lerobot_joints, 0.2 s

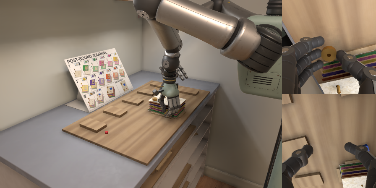R joints 120 34 -126 103 -66 19 -17, 537 -215 992, 0 0 -100, -99 13 0, 52, tips 0 -36 145, 23 103 129, 0 34 147, -23 103 129. L joints 116 20 -126 125 -55 5 -14, 404 98 923, 0 0 -100, 92 -39 0, 22, tips 0 21 145, 23 -16 146, 0 -19 147, -23 -16 146. Torso joints 750. Base. Camera 49 948 1373, 47 -80 -37, -86 -51 1
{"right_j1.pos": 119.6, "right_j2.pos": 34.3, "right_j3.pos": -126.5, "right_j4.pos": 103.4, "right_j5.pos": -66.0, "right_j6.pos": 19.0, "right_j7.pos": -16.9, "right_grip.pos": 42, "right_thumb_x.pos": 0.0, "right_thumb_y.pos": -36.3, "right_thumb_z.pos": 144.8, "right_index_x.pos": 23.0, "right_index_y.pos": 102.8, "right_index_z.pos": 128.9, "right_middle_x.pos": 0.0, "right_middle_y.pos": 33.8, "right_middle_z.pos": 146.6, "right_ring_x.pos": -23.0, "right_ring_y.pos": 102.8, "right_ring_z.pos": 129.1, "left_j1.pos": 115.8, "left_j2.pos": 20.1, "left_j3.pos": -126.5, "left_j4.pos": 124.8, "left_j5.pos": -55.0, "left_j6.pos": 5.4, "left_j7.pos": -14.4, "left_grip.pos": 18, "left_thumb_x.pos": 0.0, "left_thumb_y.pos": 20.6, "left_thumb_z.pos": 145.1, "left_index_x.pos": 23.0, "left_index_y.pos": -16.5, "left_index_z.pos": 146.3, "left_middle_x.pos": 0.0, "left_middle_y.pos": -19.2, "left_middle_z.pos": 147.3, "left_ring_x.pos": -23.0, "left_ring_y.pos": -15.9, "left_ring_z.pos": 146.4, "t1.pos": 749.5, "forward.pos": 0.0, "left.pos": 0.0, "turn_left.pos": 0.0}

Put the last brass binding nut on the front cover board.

{"right_j1.pos": 119.6, "right_j2.pos": 34.3, "right_j3.pos": -126.5, "right_j4.pos": 103.5, "right_j5.pos": -66.0, "right_j6.pos": 19.0, "right_j7.pos": -16.8, "right_grip.pos": 41, "right_thumb_x.pos": 0.0, "right_thumb_y.pos": -36.4, "right_thumb_z.pos": 145.0, "right_index_x.pos": 23.0, "right_index_y.pos": 102.7, "right_index_z.pos": 128.9, "right_middle_x.pos": 0.0, "right_middle_y.pos": 33.6, "right_middle_z.pos": 146.7, "right_ring_x.pos": -23.0, "right_ring_y.pos": 102.8, "right_ring_z.pos": 129.3, "left_j1.pos": 117.2, "left_j2.pos": 20.5, "left_j3.pos": -125.0, "left_j4.pos": 125.4, "left_j5.pos": -56.2, "left_j6.pos": 7.3, "left_j7.pos": -10.8, "left_grip.pos": 5, "left_thumb_x.pos": 0.0, "left_thumb_y.pos": 18.4, "left_thumb_z.pos": 144.7, "left_index_x.pos": 23.0, "left_index_y.pos": -16.5, "left_index_z.pos": 146.2, "left_middle_x.pos": 0.0, "left_middle_y.pos": -15.7, "left_middle_z.pos": 146.3, "left_ring_x.pos": -23.0, "left_ring_y.pos": -16.3, "left_ring_z.pos": 146.5, "t1.pos": 749.6, "forward.pos": -0.1, "left.pos": 0.0, "turn_left.pos": 0.0}
